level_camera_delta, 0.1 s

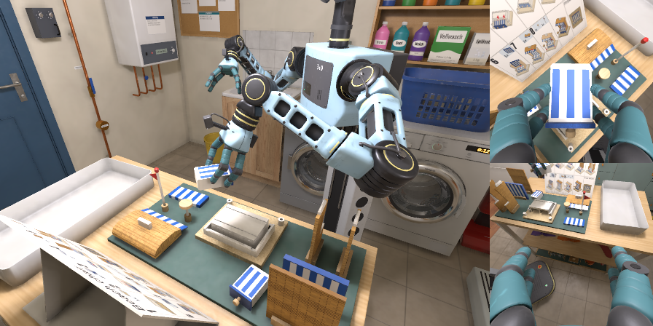R -88 276 1104, -19 67 -72, -96 0 26, 112, tips 19 -66 131, 19 66 131, -19 66 131, -19 -66 131. L -67 347 552, -46 88 -13, -29 -1 96, 52, tips 19 33 131, 19 -35 131, -19 -35 131, -19 33 131. Base. Camera 600, 0 50 87, 100 0 0

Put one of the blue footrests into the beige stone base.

R500500500 L537529536500476499485t500486497i500524494m500523495r500479495 B500500500
